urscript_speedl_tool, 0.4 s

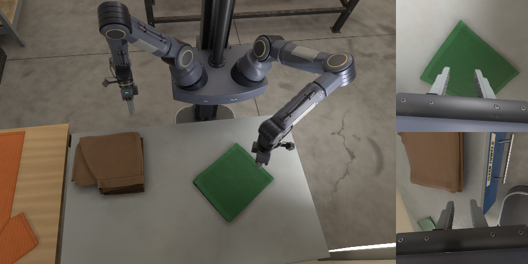R -263 1070 637, 12 81 -58, -17 59 79, 29. L 298 1022 383, 5 99 -10, -26 -9 -96, 44. Base. Camera 1998, 4 89 45, 100 -4 0

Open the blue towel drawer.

speedl(in_tool([0.081, 0.164, 0.048, 0.15, 0.07, 0.10]), a=5) # right
rq_move(177) # right
speedl(in_tool([0.015, 0.064, -0.003, 0.04, -0.08, 0.46]), a=5) # left
rq_move(132) # left
set_base([0.000, 0.000, 0.000])
